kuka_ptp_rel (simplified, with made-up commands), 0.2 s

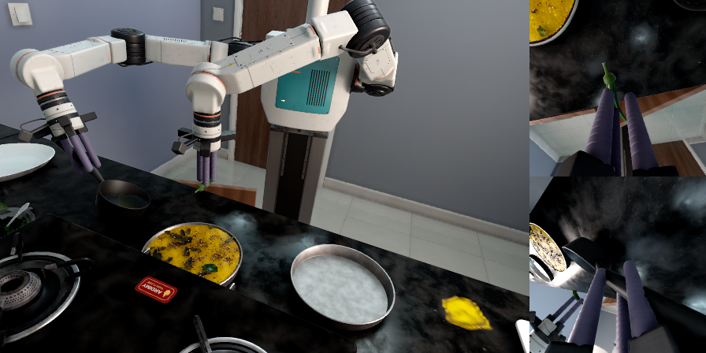R joints 103 78 76 81 91 95 140, 610 -500 95, 15 45 -88, 24 -88 -41, 31. L joints 121 -16 55 72 -22 -76 74, 544 -218 75, 0 0 -100, -26 -96 0, 20. Torso joints 704. Camera 1270 9 518, -87 -9 -49, -15 98 10

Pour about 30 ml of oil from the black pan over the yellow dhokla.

R: PTP_REL {A1 -1.28, A2 -0.09, A3 -0.51, A4 -0.12, A5 1.04, A6 -2.01, A7 -0.01}
R: GRIP(22.4)
L: PTP_REL {A1 -0.05, A2 0.00, A3 -0.01, A4 -0.07, A5 0.01, A6 -0.04, A7 -0.03}
L: GRIP(17.2)
